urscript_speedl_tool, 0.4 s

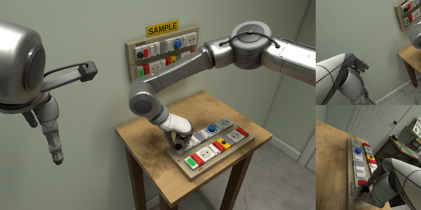R 58 546 501, 0 100 0, 100 0 -1, 6, tips 16 34 134, 18 64 136, 7 49 68, -11 46 61. L -209 290 296, 0 100 0, 56 0 -83, 104, tips 9 10 133, 25 -112 135, 6 -113 135, -11 -113 131. Base. Camera 605, -1 60 80, 100 2 0

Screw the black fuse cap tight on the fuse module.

speedl(in_tool([0.000, 0.000, 0.000, 0.00, 0.01, 0.16]), a=5) # right
rq_move(255) # right
set_thumb([0.000, 0.000, 0.000]) # right
set_index([0.000, 0.000, 0.000]) # right
set_middle([0.000, 0.000, 0.000]) # right
set_ring([0.000, 0.000, 0.000]) # right
speedl(in_tool([-0.001, 0.001, 0.000, 0.00, 0.00, 0.00]), a=5) # left
rq_move(0) # left
set_thumb([0.000, 0.000, 0.000]) # left
set_index([0.000, 0.000, 0.000]) # left
set_middle([0.000, 0.000, 0.000]) # left
set_ring([0.000, 0.000, 0.000]) # left
set_base([0.000, 0.000, 0.000])
